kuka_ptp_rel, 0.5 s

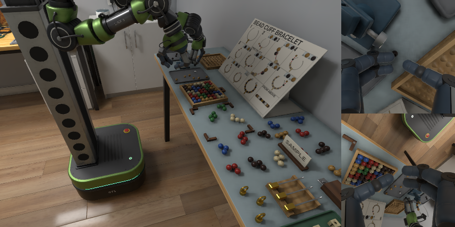R joints 21 -15 129 -4 -83 -152, 384 -307 962, 0 26 -96, -71 68 19, 13, tips 0 -16 129, 12 14 130, -12 14 130. L joints -29 29 50 -40 -65 -101, 614 -5 818, 1 -1 -100, 81 59 0, 13, tips 0 16 129, 12 -14 131, -12 -14 131. Torso joints 716. Base. Camera 190 -990 1308, 20 75 -63, 97 -26 0

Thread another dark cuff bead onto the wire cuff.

R: GRIP(13.0)
L: PTP_REL {A1 0.09, A2 0.18, A3 -0.21, A4 0.43, A5 -0.54, A6 0.22}
L: GRIP(13.1)
